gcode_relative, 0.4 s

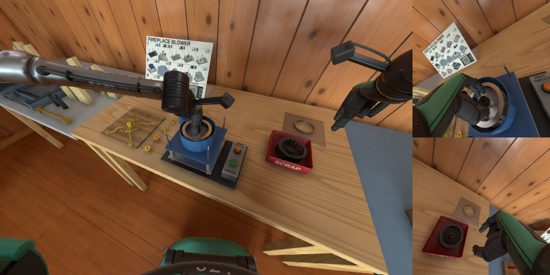R 441 -324 229, 0 0 -100, 82 -57 0, 20, tips 15 23 125, 15 71 126, 6 43 74, -10 40 66, -21 39 60. L 481 66 143, 1 -1 -100, -100 0 -1, 33, tips 15 -23 124, 24 -71 125, 6 -71 126, -10 -40 66, -21 -39 59. Base. Head 4 41. Camera 142 6 481, 65 5 -75, 7 -100 -1

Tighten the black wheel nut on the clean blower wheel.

T1 G91 G1 X0.0 Y0.0 Z0.0 A0.0 B0.0 C0.0 S19.5
T2 G91 G1 X0.2 Y-0.3 Z-0.2 A-0.5 B0.0 C47.8 S32.9
